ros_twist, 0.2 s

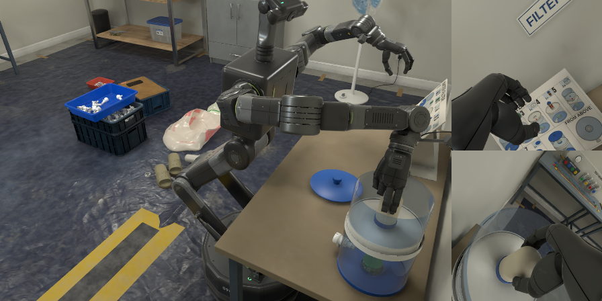R 540 -272 273, 1 0 -100, 1 -100 0, 46, tips 15 15 124, 24 76 125, 6 77 125, -9 41 57, -21 41 52. L 412 392 375, 34 -1 -94, -94 0 -34, 38, tips 15 -21 124, 21 -73 125, 4 -74 125, -12 -73 122, -28 -76 109. Base. Camera 558 -1103 940, -45 70 -56, 85 52 -3

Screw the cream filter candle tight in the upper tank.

right_twist: {linear: {x: 0.000, y: -0.001, z: 0.003}, angular: {x: 0.01, y: 0.03, z: -0.42}}
right_gripper: {position: 0.033}
right_thumb: {thumb_x: 0.002, thumb_y: -0.071, thumb_z: 0.010}
right_index: {index_x: 0.006, index_y: 0.038, index_z: 0.005}
right_middle: {middle_x: 0.000, middle_y: 0.038, middle_z: 0.008}
right_ring: {ring_x: 0.000, ring_y: 0.000, ring_z: 0.000}
right_little: {little_x: -0.001, little_y: -0.005, little_z: 0.004}
left_twist: {linear: {x: 0.002, y: 0.000, z: -0.001}, angular: {x: 0.00, y: 0.00, z: 0.00}}
left_gripper: {position: 0.037}
left_thumb: {thumb_x: 0.000, thumb_y: 0.000, thumb_z: 0.000}
left_index: {index_x: 0.000, index_y: 0.000, index_z: 0.000}
left_middle: {middle_x: 0.000, middle_y: 0.000, middle_z: 0.000}
left_ring: {ring_x: 0.000, ring_y: 0.000, ring_z: 0.000}
left_little: {little_x: 0.000, little_y: 0.000, little_z: 0.000}
cmd_vel: {linear: {x: 0.000, y: 0.000}, angular: {z: 0.00}}
